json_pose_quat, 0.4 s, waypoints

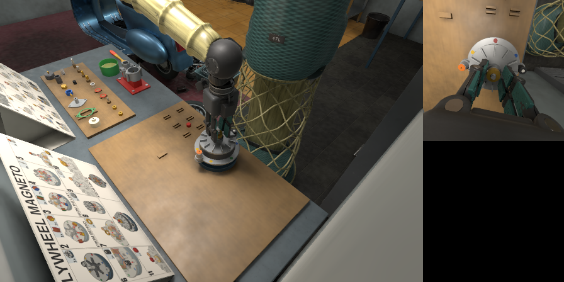R 638 -11 128, 0 0 -100, -85 53 0, 32. Base. Camera 1115 207 655, -60 -30 -74, -48 88 3
{"arm": {"position": [0.638, -0.011, 0.128], "rotation": [0.000, 0.487, -0.873, 0.001], "gripper": 0.032}, "base": [0.000, 0.000, 0.000]}

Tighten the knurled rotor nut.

{"arm": {"position": [0.638, -0.010, 0.128], "rotation": [0.000, 0.518, -0.856, 0.001], "gripper": 0.000}}
